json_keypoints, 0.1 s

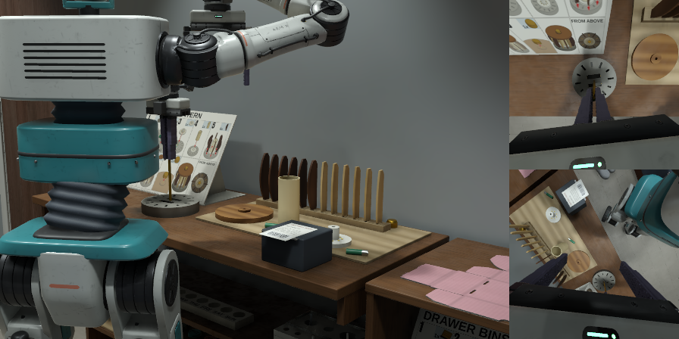R 283 -232 395, 0 0 -100, -30 96 0, 128. L 522 -38 166, 1 0 -100, -44 -90 0, 8. Base. Camera -1257 -539 482, 97 14 -19, 14 -99 0
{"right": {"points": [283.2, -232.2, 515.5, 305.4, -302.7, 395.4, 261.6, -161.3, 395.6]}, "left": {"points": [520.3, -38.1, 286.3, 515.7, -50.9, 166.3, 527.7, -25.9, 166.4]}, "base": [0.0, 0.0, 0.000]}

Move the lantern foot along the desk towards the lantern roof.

{"right": {"points": [283.3, -232.9, 515.4, 305.5, -303.3, 395.3, 261.7, -161.9, 395.5]}, "left": {"points": [519.1, -38.8, 284.4, 509.8, -61.0, 164.2, 531.4, -16.3, 164.5]}, "base": [-0.1, 0.0, 0.000]}
